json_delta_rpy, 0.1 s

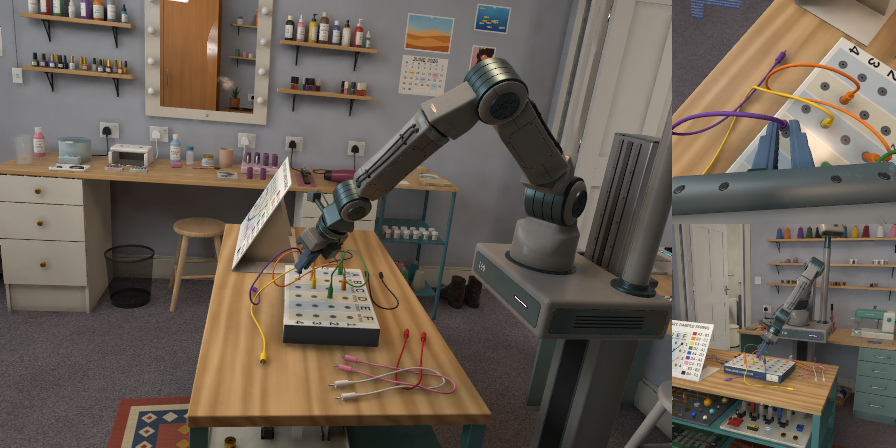R 619 -57 933, 36 -43 -83, -77 -64 0, 11. Base. Camera 774 1093 1393, -18 -94 -29, -98 16 9

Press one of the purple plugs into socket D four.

{"arm": {"position": {"x": -0.6, "y": 0.5, "z": -3.5}, "rotation": {"roll": -0.5, "pitch": -0.3, "yaw": 0.0}, "grip": 0.00}}
